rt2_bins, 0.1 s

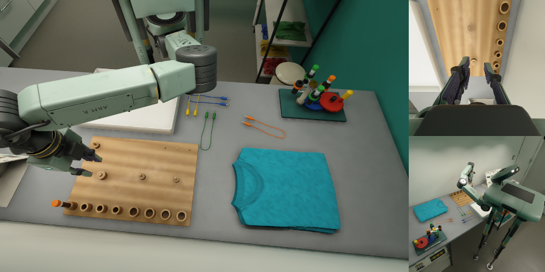R 666 -289 228, -1 0 -100, 95 -32 -1, 30. Base. Camera 884 -15 720, -43 10 -90, 22 98 0

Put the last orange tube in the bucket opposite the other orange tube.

0 135 104 128 128 128 128 190 128 128 128
